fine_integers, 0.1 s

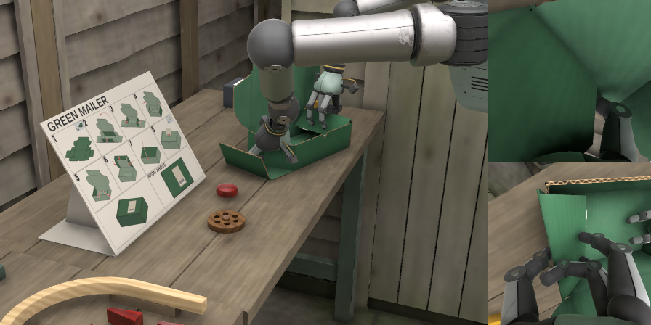R 570 -105 60, 3 22 -98, 9 97 22, 0, tips 0 -34 145, 23 22 145, 0 -23 94, -23 22 147. L 609 124 10, 50 -33 -80, 34 92 -17, 0, tips 0 12 129, 23 -85 141, 0 -4 130, -23 -77 145. Base. Camera -392 1446 702, 58 -72 -39, -78 -63 1
57045,-10538,6023,1390,31038,3480,0,0,-3393,14476,2303,2212,14536,0,-2292,9435,-2303,2206,14671,60899,12415,1016,3764,25091,-3623,0,0,1229,12866,2303,-8517,14149,0,-426,13019,-2303,-7717,14492,0,0,0

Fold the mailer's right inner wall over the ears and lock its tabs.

57120,-10426,5862,1381,31063,3507,35,0,-2172,14561,2303,2212,14636,0,-2192,9335,-2303,2406,14471,60745,12540,-412,3971,24622,-3625,42,0,628,12534,2303,-7926,14457,0,623,12439,-2303,-7726,14485,-2,-8,1
